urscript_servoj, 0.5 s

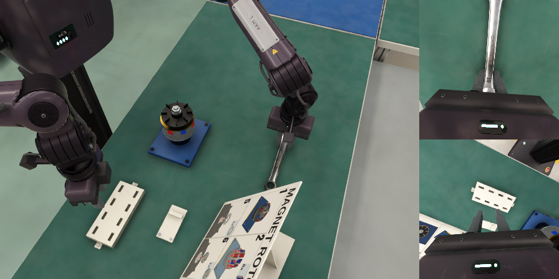R joints 131 50 -129 118 -73 19 111, 427 -239 151, 0 0 -100, -66 75 0, 29. L joints 94 13 -129 44 -64 29 52, 646 213 12, 0 -1 -100, -96 -27 0, 21. Torso joints 729. Base. Camera 812 -339 812, -35 45 -82, 80 61 -1
servoj([2.2902, 0.8796, -2.2562, 2.0661, -1.2756, 0.3369, 1.9287]) # right
rq_move(187) # right
servoj([1.6401, 0.2252, -2.2494, 0.7703, -1.1126, 0.5128, 0.9143]) # left
rq_move(207) # left
set_torso([0.729])
set_base([0.000, 0.000, 0.0000])

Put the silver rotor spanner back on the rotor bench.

servoj([2.2894, 0.8781, -2.2561, 2.0640, -1.2753, 0.3376, 1.9280]) # right
servoj([1.6363, 0.2168, -2.2550, 0.7585, -1.1144, 0.5193, 0.9107]) # left
rq_move(172) # left
set_base([0.000, 0.000, 0.0002])
